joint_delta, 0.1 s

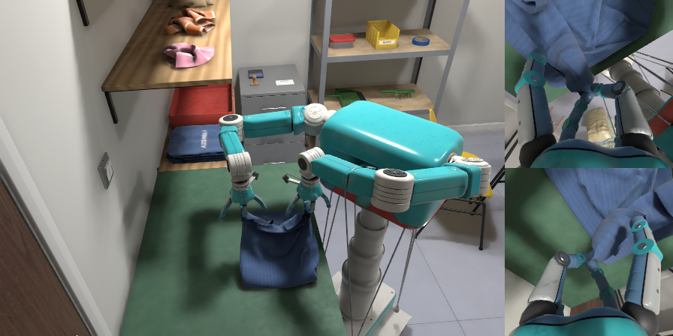R joints 66 62 -52 107 88 -99 0, 446 -270 195, 0 1 -100, 54 84 0, 0, tips 0 -9 122, 75 0 122, 0 2 120, -78 0 121. L joints 110 8 -83 93 -75 75 -17, 286 -114 196, 0 0 -100, -52 -85 1, 0, tips 0 12 120, 76 0 122, 0 1 118, -75 0 122. Torso joints 496. Base. Camera 1077 436 1112, -55 -57 -61, -69 72 -4

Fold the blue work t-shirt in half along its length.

R508485496487497497489500t500522484i500500499m500472475r500500500 L498507498505500499508500t500482488i500500500m500522480r500500500 B500501490
